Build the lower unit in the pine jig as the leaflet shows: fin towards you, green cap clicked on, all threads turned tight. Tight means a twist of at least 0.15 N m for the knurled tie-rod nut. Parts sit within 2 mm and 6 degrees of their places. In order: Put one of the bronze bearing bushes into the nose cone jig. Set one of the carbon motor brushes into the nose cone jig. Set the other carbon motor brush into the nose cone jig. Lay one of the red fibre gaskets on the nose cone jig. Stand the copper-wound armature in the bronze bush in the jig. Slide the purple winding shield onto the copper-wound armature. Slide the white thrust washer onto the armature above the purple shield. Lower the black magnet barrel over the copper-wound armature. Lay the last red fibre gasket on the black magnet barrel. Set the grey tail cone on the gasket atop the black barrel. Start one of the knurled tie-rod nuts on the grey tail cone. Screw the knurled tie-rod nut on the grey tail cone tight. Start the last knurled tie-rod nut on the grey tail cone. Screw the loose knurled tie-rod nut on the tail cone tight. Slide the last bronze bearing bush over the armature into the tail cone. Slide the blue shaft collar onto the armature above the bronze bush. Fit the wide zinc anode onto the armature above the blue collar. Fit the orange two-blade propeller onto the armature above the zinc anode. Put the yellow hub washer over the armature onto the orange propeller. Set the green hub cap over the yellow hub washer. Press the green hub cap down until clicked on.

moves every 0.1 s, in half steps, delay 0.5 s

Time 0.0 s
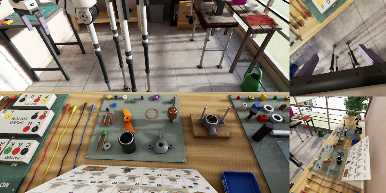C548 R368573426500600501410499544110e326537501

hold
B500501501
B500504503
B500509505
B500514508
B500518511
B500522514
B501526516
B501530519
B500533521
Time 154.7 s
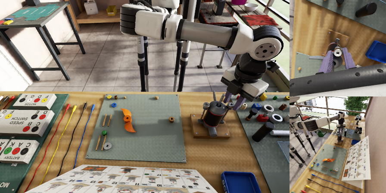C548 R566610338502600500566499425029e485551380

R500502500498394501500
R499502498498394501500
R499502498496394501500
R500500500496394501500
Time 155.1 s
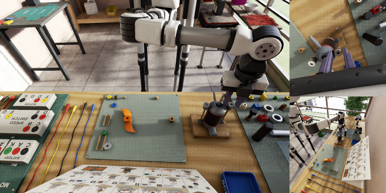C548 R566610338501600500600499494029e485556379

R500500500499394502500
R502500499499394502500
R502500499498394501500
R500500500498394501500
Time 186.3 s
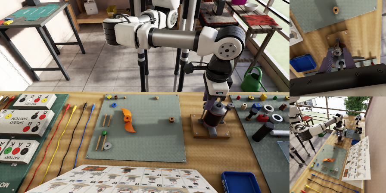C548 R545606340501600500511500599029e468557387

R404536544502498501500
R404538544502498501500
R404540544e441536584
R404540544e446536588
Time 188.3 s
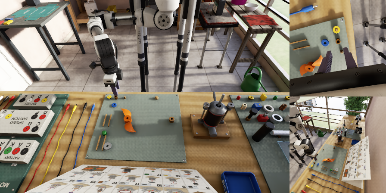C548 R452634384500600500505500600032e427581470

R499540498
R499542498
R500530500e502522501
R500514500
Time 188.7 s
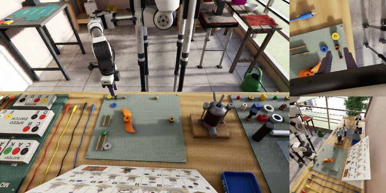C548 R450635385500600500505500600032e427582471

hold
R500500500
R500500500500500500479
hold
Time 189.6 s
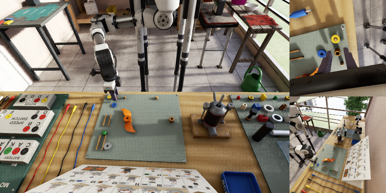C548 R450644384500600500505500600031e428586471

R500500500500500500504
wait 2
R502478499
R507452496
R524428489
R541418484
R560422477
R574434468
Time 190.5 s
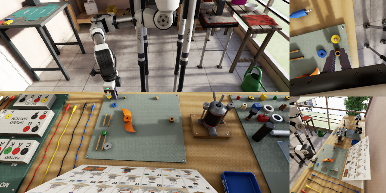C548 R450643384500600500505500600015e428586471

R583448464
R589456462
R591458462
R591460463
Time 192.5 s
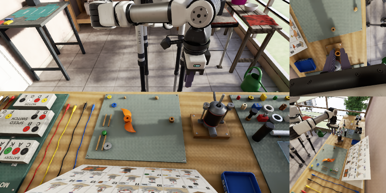C548 R532591349499600501505499600015e461548395

R522502490
hold
hold
hold
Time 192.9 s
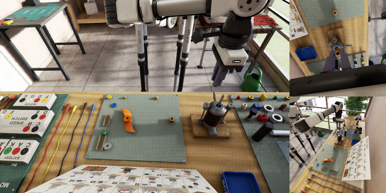C548 R551584341499600501505499600015e478544385

R500522500
R502544499
R501544498
R499532498
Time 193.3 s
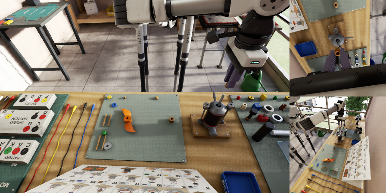C548 R555584339499600500505500600015e481544384

R498524501
R501524502
R500536500
R500550500
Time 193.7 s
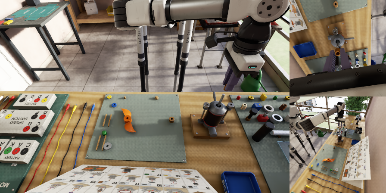C548 R556590339499600500505500600015e480547383

R501554502
R501546502
R500532500
R500520500
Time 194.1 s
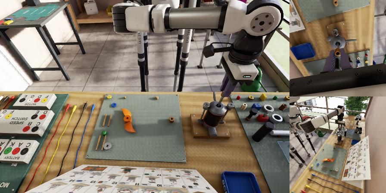C548 R556595339499600500505500600015e479550383

R500516500
R501516502
R500510500
hold
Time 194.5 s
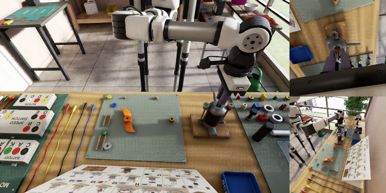C548 R556606339499600500505500600015e478555382

hold
R501500502500498500510
R501500502500498500508
hold
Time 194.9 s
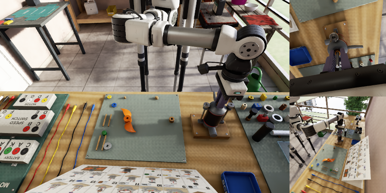C548 R556609339499600500505500600015e477556382

hold
R500500500
hold
R500488500
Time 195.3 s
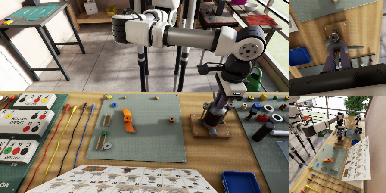C548 R556610339499600500505500600015e477556382

R500462500
R498432501
R490408503
R471408508
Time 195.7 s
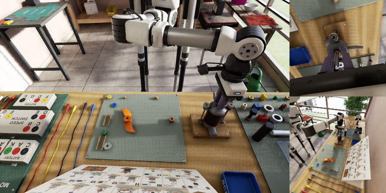C548 R556610339499600500504500600023e477556382

R440428517
R416466526502500499519
R402506530
R401536531
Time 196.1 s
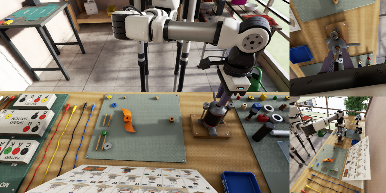C548 R555599339499600500505500600023e478550383

R402548528
R404550529
R404552529e428542562
R404552529e432544567
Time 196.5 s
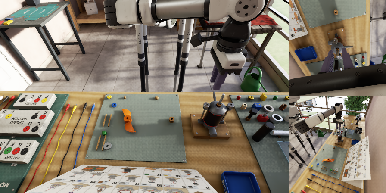C548 R542587344500600500504500600023e465547392

R404550528
R404550529
R404550529
R402550530
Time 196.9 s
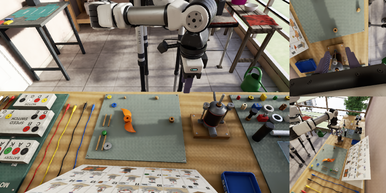C548 R521597350500600500504500600042e449555405

R402550530
R404550529
R404550528
R404550528
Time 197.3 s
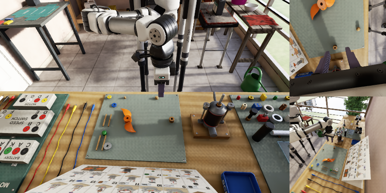C548 R500608357500600501504499600042e436563422

R404550529
R404552529
R406554529
R422550524499500502500
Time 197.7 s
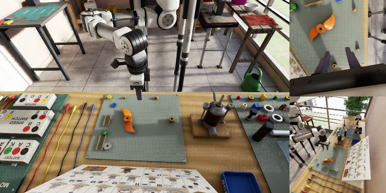C548 R480619363500600501504499600042e429570439

R447542517
R469528509
R488514503
R498504501
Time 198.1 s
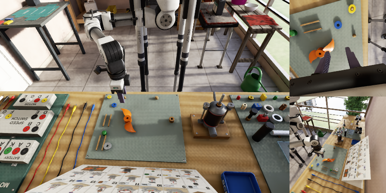C548 R459630369500600501504499600042e427577454

hold
hold
R502520499e501520498
R502538499e502530499
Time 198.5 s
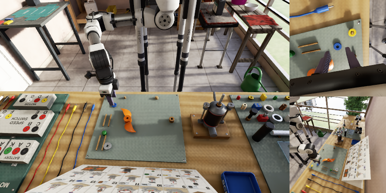C548 R449638373500600500504500600042e427580460

R502540499e502524499
R500528500e501512502
R500516500
hold
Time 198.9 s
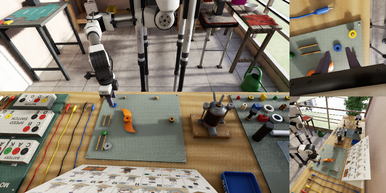C548 R449640373500600500504500600042e427581459

hold
R500500500500500500480
hold
hold
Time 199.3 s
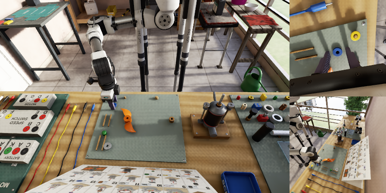C548 R449646373500600500504500600042e427585459

hold
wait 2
R500500500500500500495
hold
hold
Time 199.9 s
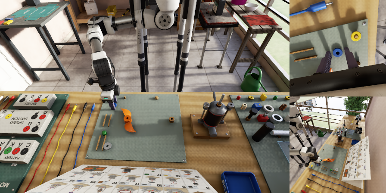C548 R449646373500600500504500600026e427585459

R504474499
R510446497
R527422492
R548414486
R569420478
R584432474
R596444471
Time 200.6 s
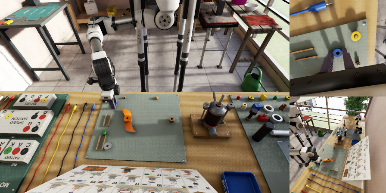C548 R450643372500600500504500600025e427582459

R599450469
R599454469
R599456469
R599456469
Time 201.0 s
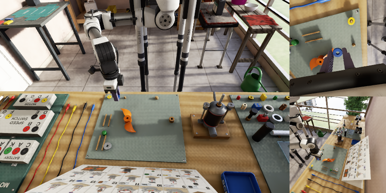C548 R461626369499600500504500600025e427573449

R601456469499502498500
R601456469
R599456469e551474417
R599456469
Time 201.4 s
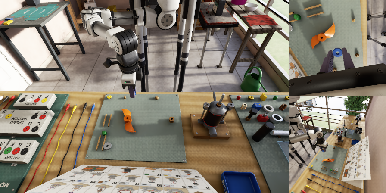C548 R482615362499600500504500600025e432565432

R599456469
R599456468
R599456469
R599456469
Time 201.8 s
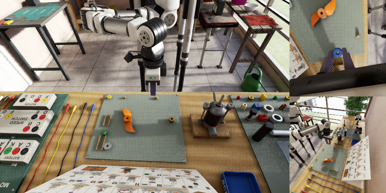C548 R504605355499600500505500600025e441559414

R599456469
R599458468
R596464471
R577480478
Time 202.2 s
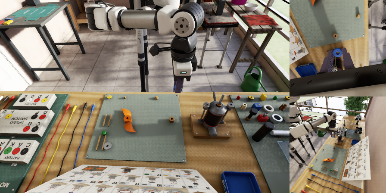C548 R525596348499600500505500600025e456551399

R551494483
R524500491
hold
R500500500
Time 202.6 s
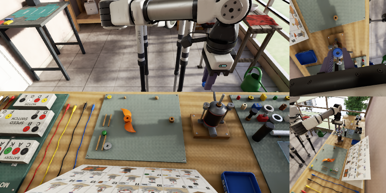C548 R546587342499600501505499600025e474545387

hold
R500504500
R500522500
R501540502
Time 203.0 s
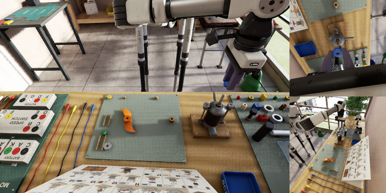C548 R556585339499600500505500600025e481545384

R499546502
R498542501
R500530500
R500520500
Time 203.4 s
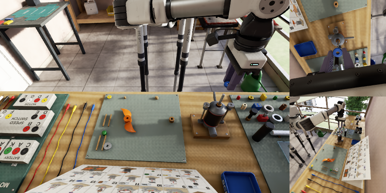C548 R556587339499600500505500600025e480545384

R500524500
R500534500
R500542500
R500546500
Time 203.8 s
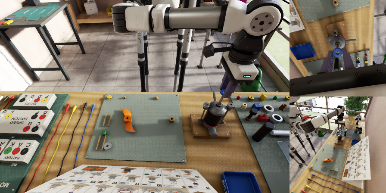C548 R556595339499600500505500600025e479549383

R500538500
R500524500
R500512500
R500504500
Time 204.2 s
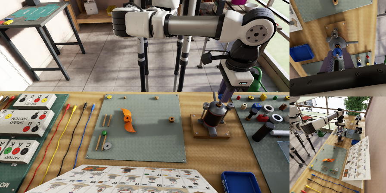C548 R556602339499600500505500600025e478552382

hold
hold
R500502500500500500510
R500502500500500500508
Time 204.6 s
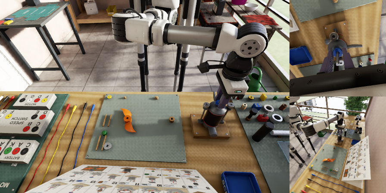C548 R556608339499600500505500600025e477555382

hold
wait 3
R500486500
R500464500
R496438499
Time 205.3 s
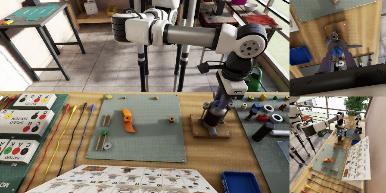C548 R556608339499600500505500600033e477555382

R487414498
R463418494
R434442488500502500500
R412478482502504499515
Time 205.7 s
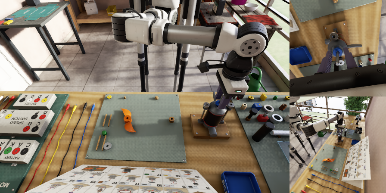C548 R556605339500600500505500600033e478554382

R403514480502506499500
R403538480500506500500
R405546481
R405548481501504502500
